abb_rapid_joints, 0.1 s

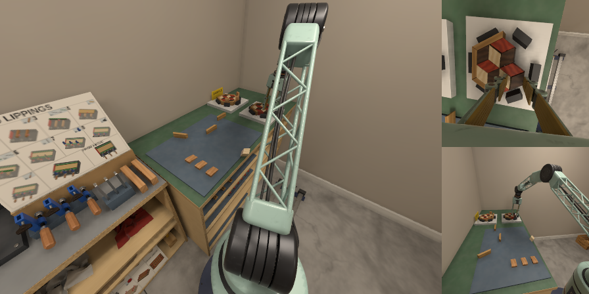R joints 70 50 66 7 62 17, 395 -913 81, 12 0 -99, -99 1 -12, 47. Torso joints 23. Base. Head -52 41. Camera 32 144 601, 47 -59 -66, -79 -62 0
MoveAbsJ [70.4,49.7,65.7,7.2,62.5,17.2], vmax, fine, tool0;
g_MoveTo 47.4;
Set_torso [22.8];
Set_base [0.0,0.0,0.0];
Set_head [-51.9,41.0];

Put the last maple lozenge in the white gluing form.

MoveAbsJ [70.5,49.6,65.7,7.2,62.5,17.0], vmax, fine, tool0;
Set_base [-0.1,0.1,0.0];
